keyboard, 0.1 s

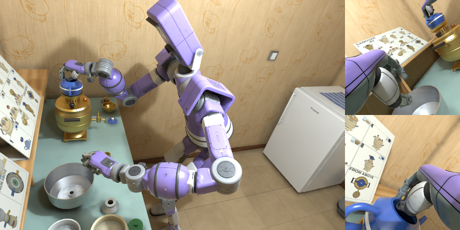R -428 570 1027, -56 82 14, -79 -58 19, 0, tips 15 39 124, 24 54 124, 5 53 125, -10 43 56. L -197 708 630, -58 77 28, 69 64 -34, 34, tips 15 -23 124, 24 -71 125, 6 -71 125, -10 -40 66. Base. Camera 909, 9 56 83, 99 -16 0

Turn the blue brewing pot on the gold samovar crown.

R> a1 f2 i1 q1 l1 L> x1
